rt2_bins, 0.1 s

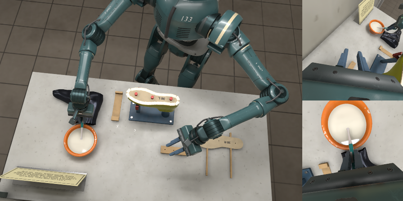R 651 -128 96, 23 3 -97, 54 -84 10, 12. L 552 302 262, 57 -41 -71, -58 -81 1, 28. Base. Camera 797 325 1346, -32 -18 -93, -58 81 4

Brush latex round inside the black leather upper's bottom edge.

0 129 128 137 128 128 128 255 128 128 128 128 128 128 190 128 128 128
